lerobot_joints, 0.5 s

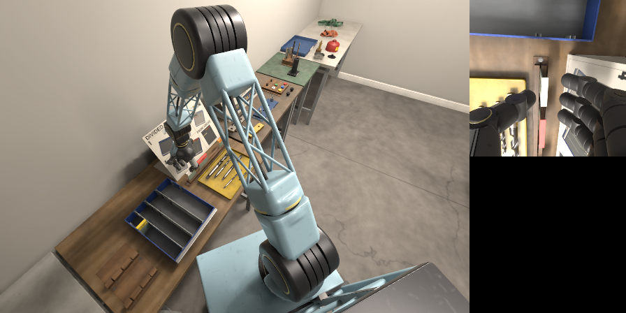R joints -11 41 7 111 -7 25 -13, 662 189 123, 5 4 -100, 80 59 6, 34, tips 0 -29 176, 30 27 178, 0 28 178, -30 27 178. Torso joints 595. Camera 11 176 941, 59 -23 -78, -36 -93 0
{"j1.pos": -11.1, "j2.pos": 41.0, "j3.pos": 7.2, "j4.pos": 111.1, "j5.pos": -7.5, "j6.pos": 24.9, "j7.pos": -13.3, "grip.pos": 22, "thumb_x.pos": 0.0, "thumb_y.pos": -29.5, "thumb_z.pos": 175.7, "index_x.pos": 30.3, "index_y.pos": 27.3, "index_z.pos": 177.8, "middle_x.pos": 0.0, "middle_y.pos": 27.6, "middle_z.pos": 178.3, "ring_x.pos": -30.3, "ring_y.pos": 27.5, "ring_z.pos": 178.2, "t1.pos": 595.4}

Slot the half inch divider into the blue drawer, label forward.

{"j1.pos": -11.0, "j2.pos": 41.9, "j3.pos": 6.6, "j4.pos": 109.5, "j5.pos": -7.8, "j6.pos": 27.0, "j7.pos": -13.5, "grip.pos": 23, "thumb_x.pos": 0.0, "thumb_y.pos": -29.0, "thumb_z.pos": 175.6, "index_x.pos": 30.3, "index_y.pos": 27.2, "index_z.pos": 178.1, "middle_x.pos": 0.0, "middle_y.pos": 27.6, "middle_z.pos": 178.4, "ring_x.pos": -30.3, "ring_y.pos": 27.8, "ring_z.pos": 178.3, "t1.pos": 595.4}
